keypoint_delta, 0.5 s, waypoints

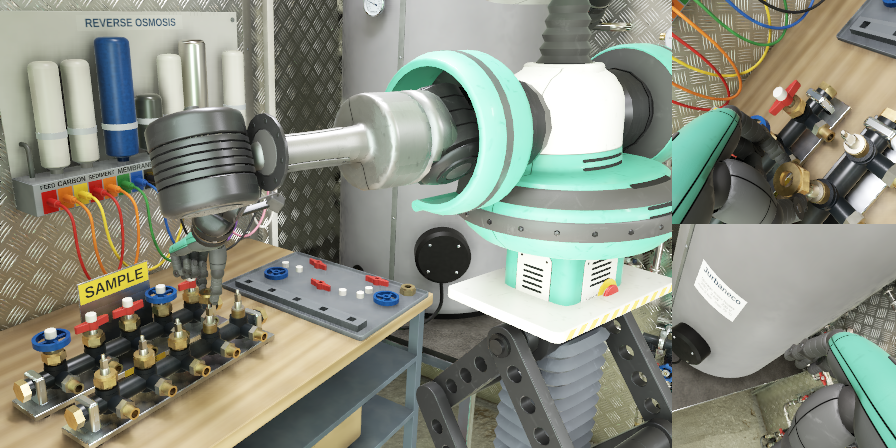R 449 111 1272, 0 100 -1, -13 1 99, 96, tips 15 -12 123, 21 106 124, 4 106 125, -13 107 122, -28 104 102. L -214 458 976, 0 100 -1, 59 0 -81, 16, tips 16 -25 124, 16 -69 126, 7 -44 65, -10 -42 58, -22 -41 53. Base. Camera 597, 0 32 95, 100 -1 0

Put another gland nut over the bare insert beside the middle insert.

R500500500 L499531499492499512510499487t501494499i500507499m500500500r500500500l501500500 B500500500
